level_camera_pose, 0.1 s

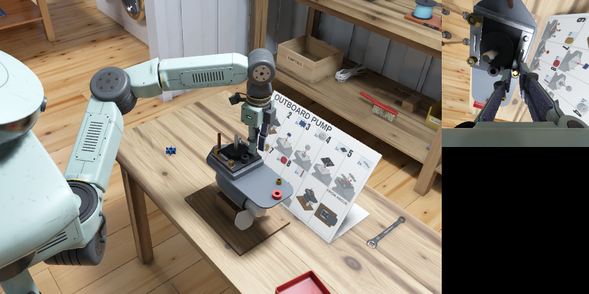R 99 746 925, 0 100 0, 59 0 81, 15. Base. Camera 1008, 0 63 78, 100 0 0
R525687481500600500559500581015 B500500500

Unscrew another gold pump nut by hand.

R525687481500600500556500583027
